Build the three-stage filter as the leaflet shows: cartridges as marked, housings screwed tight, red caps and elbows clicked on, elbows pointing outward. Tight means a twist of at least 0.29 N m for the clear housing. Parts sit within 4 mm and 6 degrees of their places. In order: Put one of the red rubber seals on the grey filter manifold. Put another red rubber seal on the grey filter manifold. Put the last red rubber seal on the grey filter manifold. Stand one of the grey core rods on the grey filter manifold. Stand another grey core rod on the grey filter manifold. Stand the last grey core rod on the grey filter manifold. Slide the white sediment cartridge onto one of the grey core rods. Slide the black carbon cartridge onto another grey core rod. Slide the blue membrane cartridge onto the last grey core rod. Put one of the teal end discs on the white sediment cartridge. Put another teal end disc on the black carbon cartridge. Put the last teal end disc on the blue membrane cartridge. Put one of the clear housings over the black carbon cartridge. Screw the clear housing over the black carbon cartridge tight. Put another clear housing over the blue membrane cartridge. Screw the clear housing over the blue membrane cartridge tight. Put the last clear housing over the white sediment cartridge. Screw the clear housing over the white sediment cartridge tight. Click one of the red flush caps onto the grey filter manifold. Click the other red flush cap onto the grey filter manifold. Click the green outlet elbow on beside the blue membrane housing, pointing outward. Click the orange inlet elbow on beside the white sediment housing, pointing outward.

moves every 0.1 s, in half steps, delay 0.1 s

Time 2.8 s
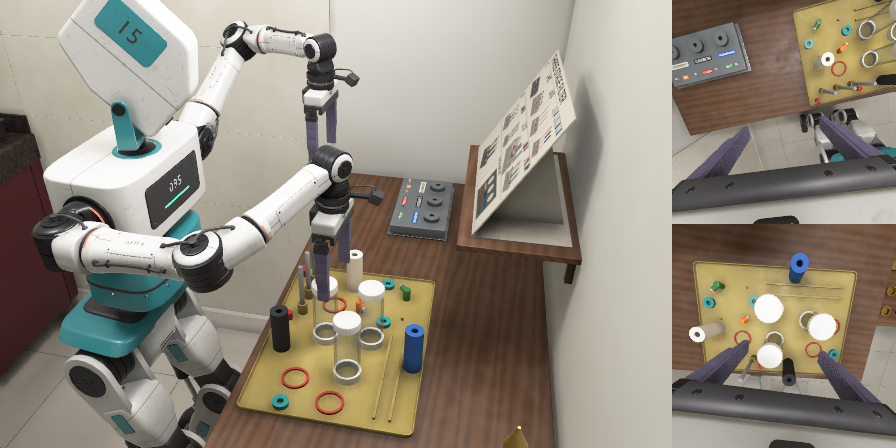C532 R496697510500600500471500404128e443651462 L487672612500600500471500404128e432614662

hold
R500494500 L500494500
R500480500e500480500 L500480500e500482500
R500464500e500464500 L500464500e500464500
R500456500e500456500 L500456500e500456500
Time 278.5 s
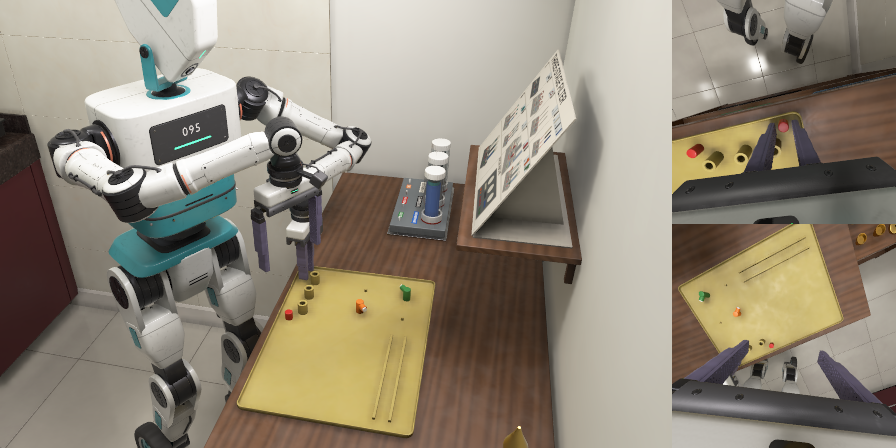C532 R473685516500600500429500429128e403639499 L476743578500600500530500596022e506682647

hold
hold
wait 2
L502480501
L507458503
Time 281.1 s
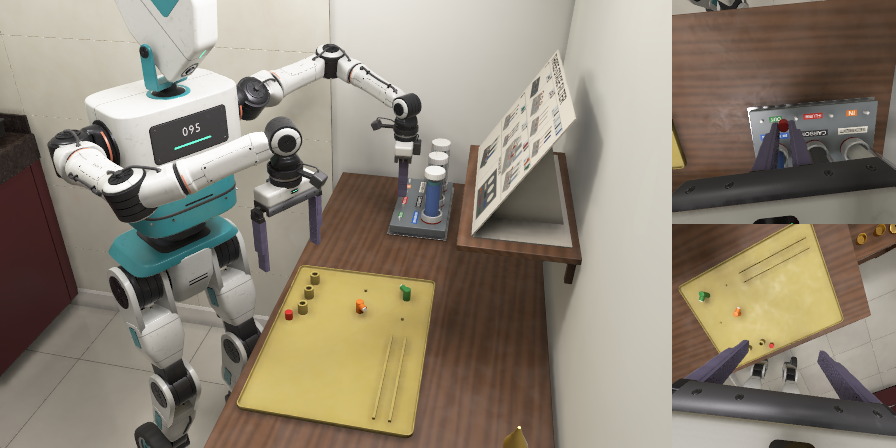C532 R473685516500600500429500429128e403639499 L544723651500600500515500599018e490639699

L512540527501498498500
L505530509
L500518500
hold
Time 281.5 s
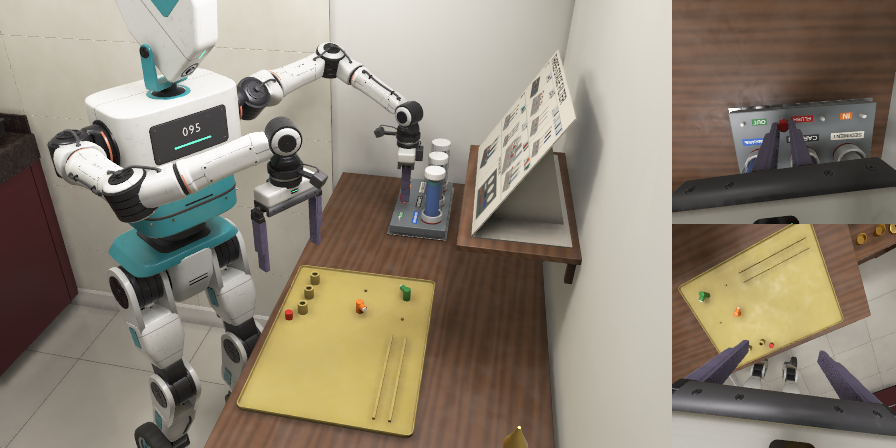C532 R473685516500600500429500429128e403639499 L546731656500600500514500599018e489639700

hold
hold
L500500500499500502500
L501502498
L502506496
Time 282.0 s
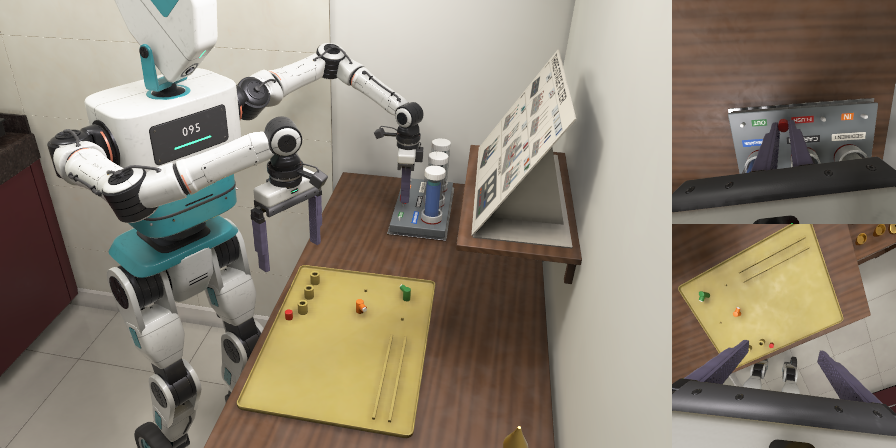C532 R473685516500600500429500429128e403639499 L546732656500600500514500599018e490640699

L501508498
L500510500
L500508500
L500508500
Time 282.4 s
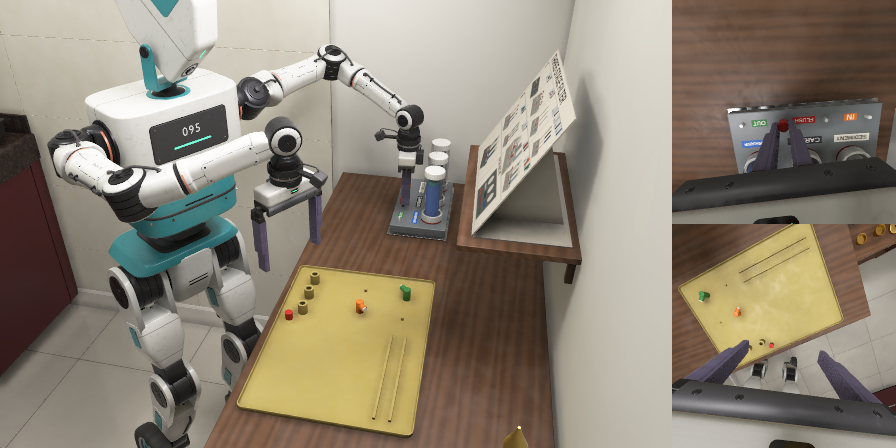C532 R473685516500600500429500429128e403639499 L546734655500600500514500599018e490640699

L500508500
L500510500
L500512500
L500510500
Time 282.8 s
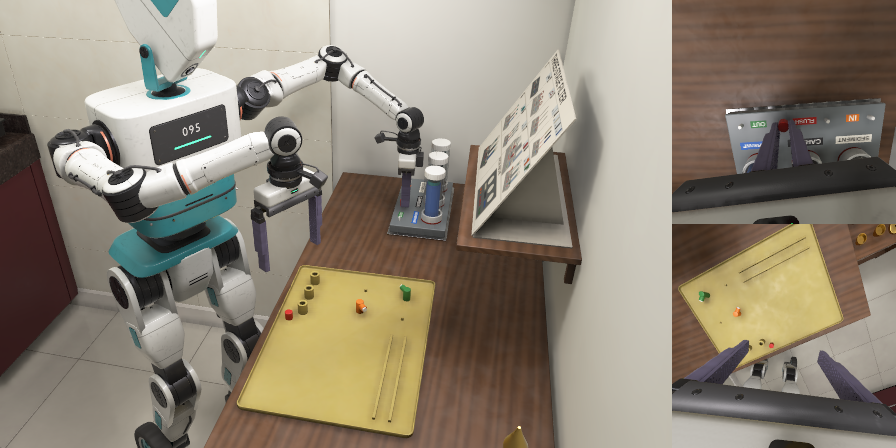C532 R473685516500600500429500429128e403639499 L546736655500600500514500599018e491641699

L500506500
L500500500
hold
hold
hold
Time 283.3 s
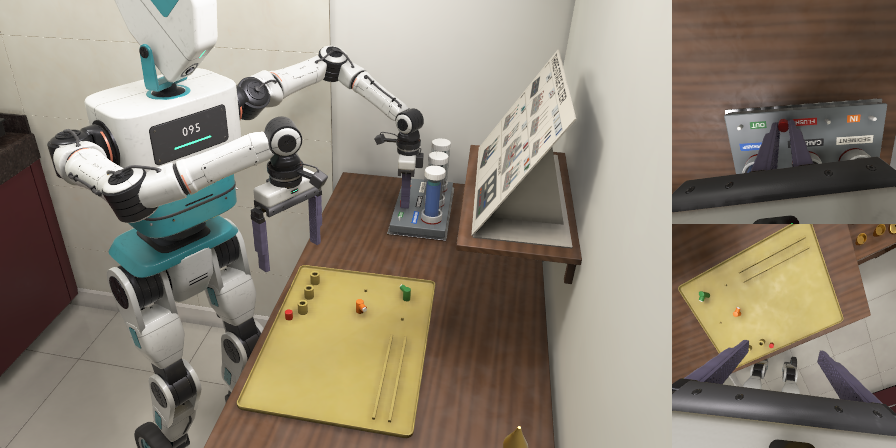C532 R473685516500600500429500429128e403639499 L546736655500600500514500599018e491641699

hold
hold
L500504500
L500508500
L500512500
L500514500
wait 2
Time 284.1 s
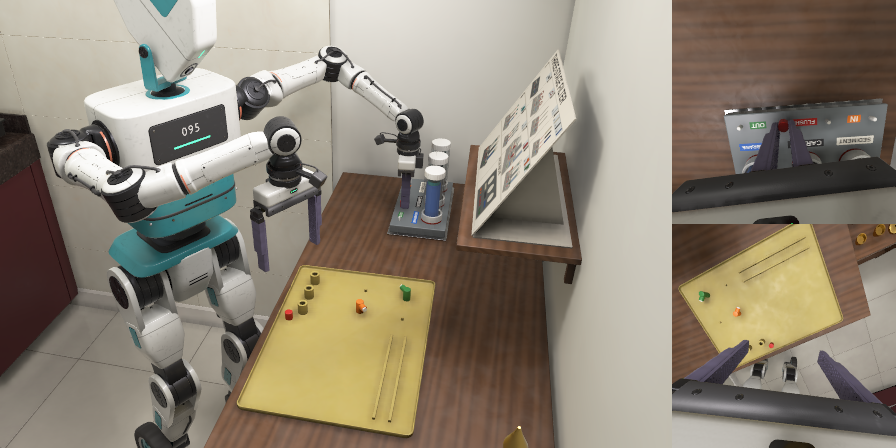C532 R473685516500600500429500429128e403639499 L546736655500600500514500599018e491641698

L501508498
L500502500
L501500498
L501498498
hold
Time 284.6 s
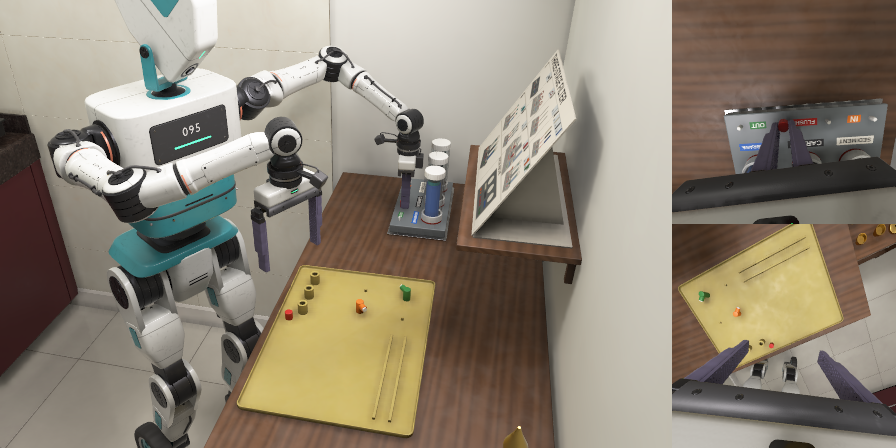C532 R473685516500600500429500429128e403639499 L546736655500600500514500599018e491641698

hold
hold
L501498498498500499515
L501498498498500499511
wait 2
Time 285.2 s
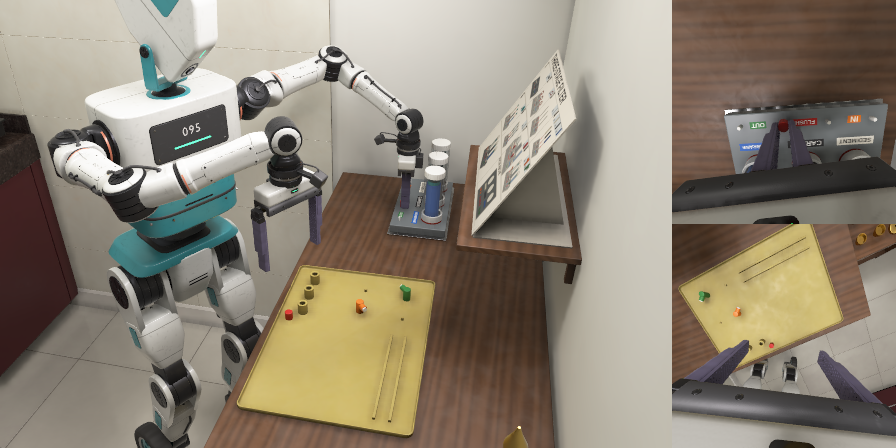C532 R473685516500600500429500429128e403639499 L546736655500600499514501599019e491641699

hold
hold
L497490501
L497470496
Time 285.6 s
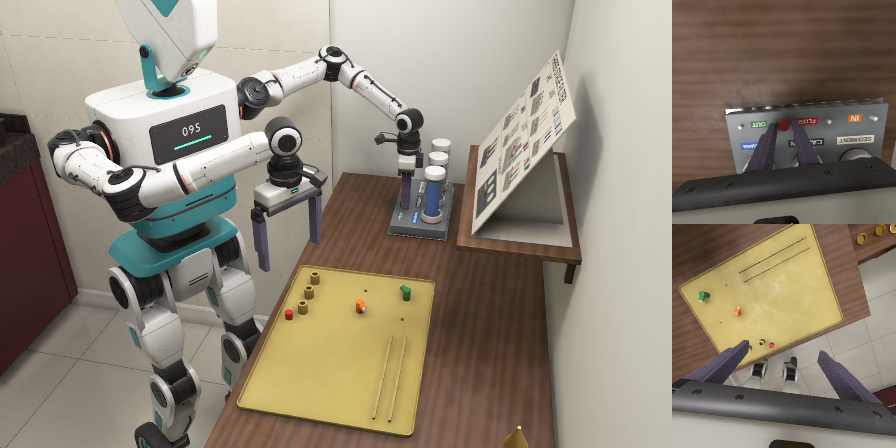C532 R473685516500600500429500429128e403639499 L546736655500600499514501599029e491641699

L490454478500496500500
L477448450502492501500
L467454425502488501500
L458470410499486502500
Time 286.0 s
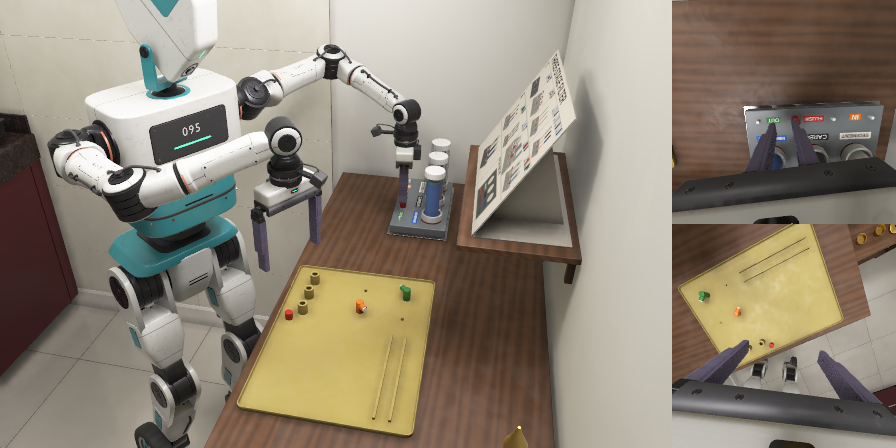C532 R473685516500600500429500429128e403639499 L543726647500600500509500600029e490640699

L454486406499486502500
L450494404500484500500
L447500405500484500500
L446504407500484500500
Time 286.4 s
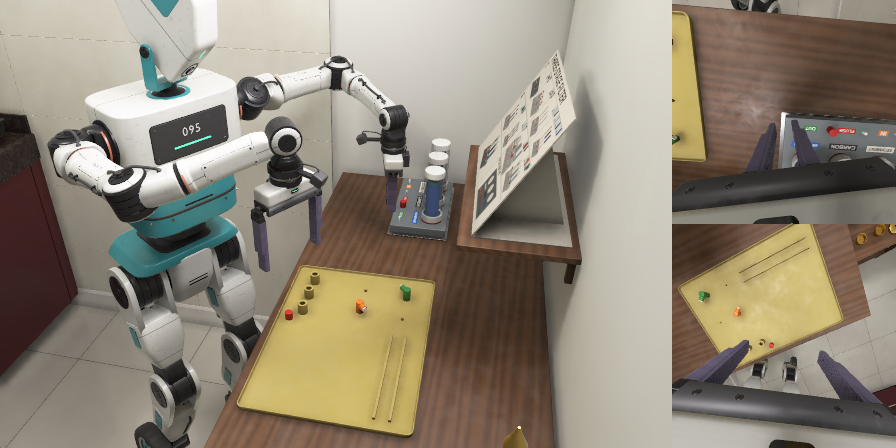C532 R473685516500600500429500429128e403639499 L530723624500600500496500600029e498649692

L444506408499484502500
L441506409499484502500
L438506410500484500500e533548429
L438506410500484500500
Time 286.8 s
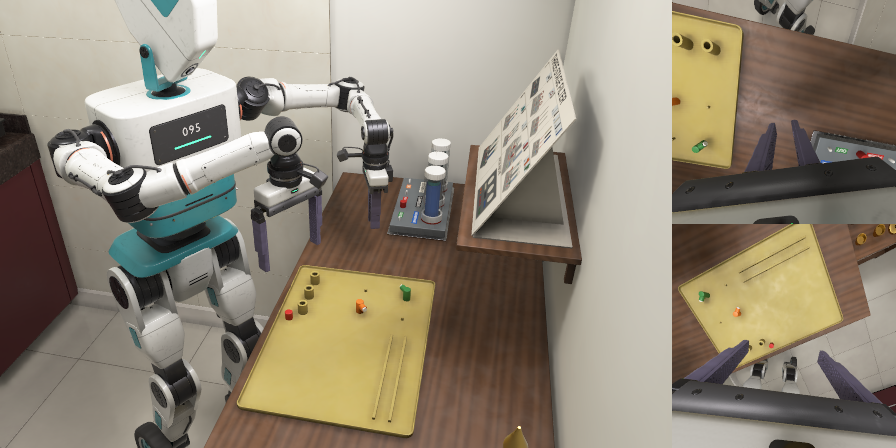C532 R473685516500600500429500429128e403639499 L519724606500600500485500599029e503659682

L438506411500484500500
L434506414499484502500
L432506418499484502500
L432506420500484500500
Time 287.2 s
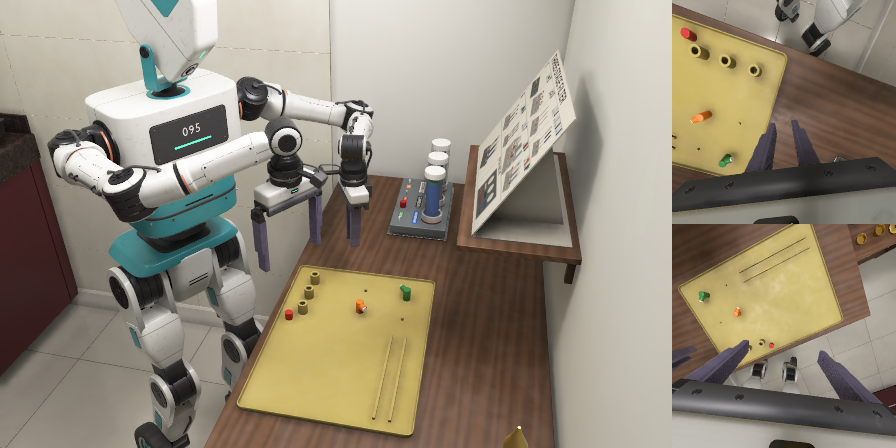C532 R473685516500600500429500429128e403639499 L505725587500600500473500596029e509669663

L435506426500486500500e506520412
L444504436500488500500e505502427
L456502453500490500500e502500444
L469502468497494501500e500498462
